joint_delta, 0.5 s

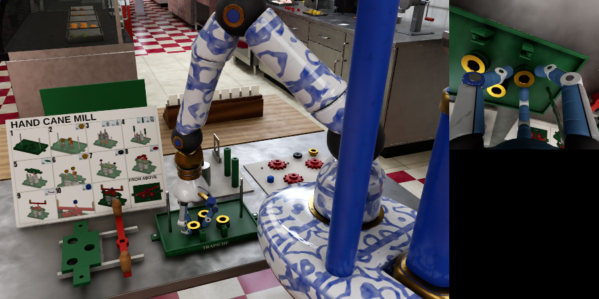R joints -43 38 -8 123 13 20 -38, 360 219 38, -1 -1 -100, 46 89 -2, 41, tips 0 -29 146, 24 14 147, -25 14 146. Torso joints 581. Base. Camera -417 630 689, 75 -49 -44, -55 -83 -1

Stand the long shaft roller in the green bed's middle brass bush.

R499434478498477569504493t500503500i497498499m504498500 B500500500
